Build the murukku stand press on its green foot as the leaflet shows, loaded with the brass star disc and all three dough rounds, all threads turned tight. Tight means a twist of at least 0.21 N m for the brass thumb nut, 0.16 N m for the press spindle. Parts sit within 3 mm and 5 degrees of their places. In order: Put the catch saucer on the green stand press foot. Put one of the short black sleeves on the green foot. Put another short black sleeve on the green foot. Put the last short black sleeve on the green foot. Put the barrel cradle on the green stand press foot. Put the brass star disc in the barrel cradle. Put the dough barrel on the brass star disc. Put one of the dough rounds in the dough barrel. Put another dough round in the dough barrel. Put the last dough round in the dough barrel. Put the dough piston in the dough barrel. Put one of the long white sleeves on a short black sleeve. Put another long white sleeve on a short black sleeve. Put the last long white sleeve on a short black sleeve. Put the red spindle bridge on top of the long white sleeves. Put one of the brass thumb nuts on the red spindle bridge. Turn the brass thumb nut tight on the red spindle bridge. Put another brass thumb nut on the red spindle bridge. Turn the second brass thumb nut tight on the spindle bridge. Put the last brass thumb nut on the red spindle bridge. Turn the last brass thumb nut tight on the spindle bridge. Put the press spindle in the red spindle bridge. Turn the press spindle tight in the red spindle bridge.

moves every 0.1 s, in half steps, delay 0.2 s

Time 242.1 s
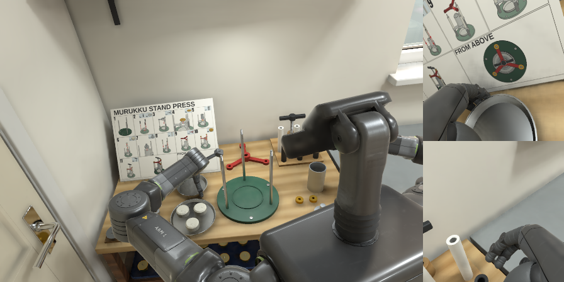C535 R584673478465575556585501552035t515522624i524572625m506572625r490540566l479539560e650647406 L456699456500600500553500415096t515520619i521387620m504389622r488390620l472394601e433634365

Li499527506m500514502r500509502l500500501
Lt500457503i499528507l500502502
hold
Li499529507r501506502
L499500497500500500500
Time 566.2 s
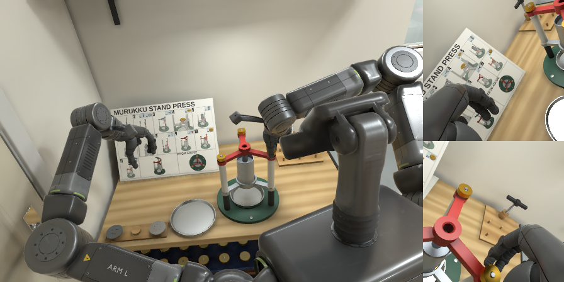C535 R526640424500600500541500591020t514529624i524564625m506564625r490541557l478541552e593577412 L429634422500600500453500412059t515490624i524416625m507416625r490459566l479461560e414614331

R503496499500568500500i500502500m500501500
Rt501499500i500503500m500502500
Rt501498500i500503500m500503500
Rt501497500i500503500m500504500
R503498499t501497500
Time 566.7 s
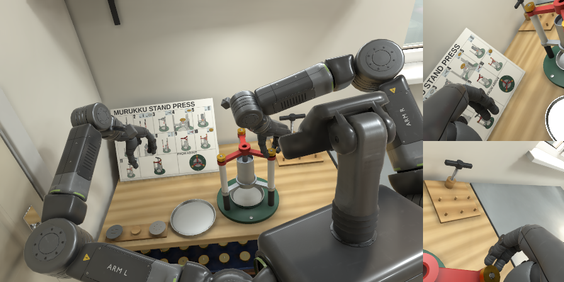C535 R527640424500600500580500560026t514526624i524567625m506567625r491540558l478540553e582573407 L430634422500600500453500412059t515490624i524416625m507416625r490459566l479461560e414614331

Rr500500501l501500501
R503500499500490500500i500501500r499500503l501499502
R503498499500450500500r499499504l501498503e532494499
R504498499499408502500r500498503l500499504
R505496497499388502500r500500502l500500503
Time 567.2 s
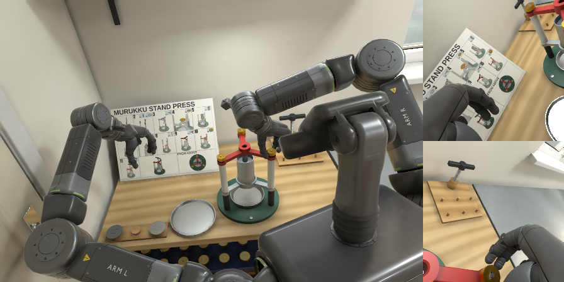C535 R526640424501600500570500571031t515523624i524570625m506570625r490540561l479539555e585573407 L429634422500600500453500412059t515490624i524416625m507416625r490459566l479461560e414614331

R505498497499384502500r500500502l500501503e603522520
R503498499500384500500r500500502l500500502
R503498499502384501500r500500502
R503498499499386502500l500500501e609564519
R504500499499386502500r500501501
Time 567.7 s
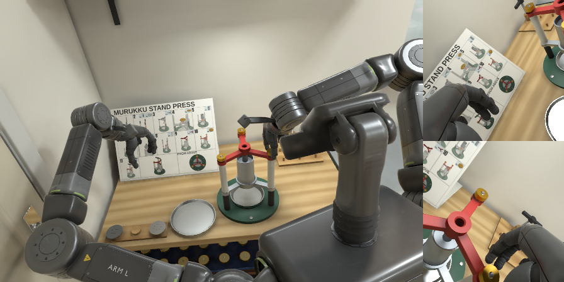C535 R527640424500600500466500594032t515523624i524570625m506570625r490539565l479539559e610580412 L429634422500600500453500412059t515490624i524416625m507416625r490459566l479461560e414614331

R504498499499392502500r500501501
R504498501499400502500m500499500e555566513
R502498501499404502500t500504500i500497500m500495500e532568518
R500498500499404502500e508592534
R500500500498400499500t500504500i500497500m500495500e480606544
